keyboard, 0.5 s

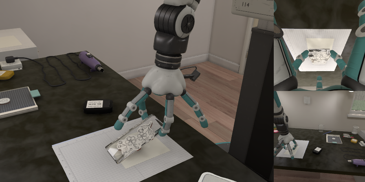R 54 370 572, -11 99 -8, -37 -12 -92, 158, tips 0 -118 127, 109 -36 131, 22 29 149, -67 92 131, -34 -12 148. Camera 428, 0 44 90, 100 0 0

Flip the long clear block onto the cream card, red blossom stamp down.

> d8 f30 w5 i1 l1
